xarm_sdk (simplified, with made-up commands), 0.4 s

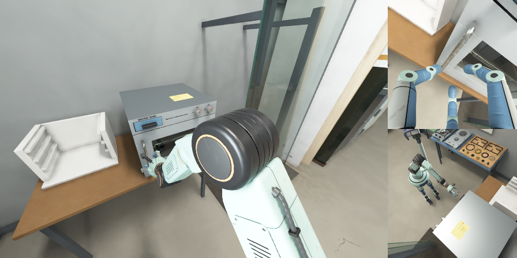R 594 240 236, 83 26 -50, 30 -95 0, 52, tips 0 -34 147, 29 17 146, -30 17 146. Base. Head -17 33. Camera 59 183 769, 80 -25 -55, -30 -95 0
arm.set_servo_cartesian([593.9, 239.8, 235.9, 179.4, -60.2, 17.9])
arm.set_gripper_position(309)
arm.move_thumb(0.0, -33.8, 146.9)
arm.move_index(29.0, 17.0, 146.2)
arm.move_middle(-29.5, 17.3, 146.5)
base.move(0.0, 0.0, 0.0)
head.move(-17.4, 33.1)

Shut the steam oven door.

arm.set_servo_cartesian([583.8, 237.7, 240.9, 179.4, -59.9, 17.9])
arm.set_gripper_position(312)
arm.move_thumb(0.0, -33.8, 146.2)
arm.move_index(29.0, 17.1, 146.2)
arm.move_middle(-29.3, 17.3, 146.5)
base.move(0.1, 0.1, 0.0)
head.move(-17.6, 33.2)
